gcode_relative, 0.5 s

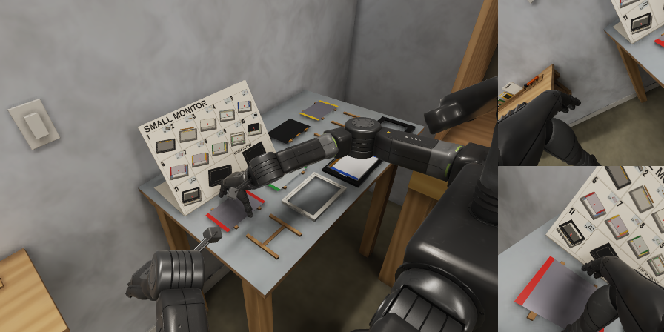R 589 92 29, 8 1 -100, 100 2 8, 96, tips 15 -13 122, 21 107 124, 4 108 124, -12 108 121, -28 105 102. L 439 420 103, 0 0 -100, -99 -17 0, 96, tips 15 12 123, 21 -106 124, 4 -106 125, -13 -107 122, -28 -104 102. Base. Camera 47 508 706, 59 -52 -62, -70 -71 -7

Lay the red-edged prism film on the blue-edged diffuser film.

T1 G91 G1 X1.1 Y0.9 Z-9.8
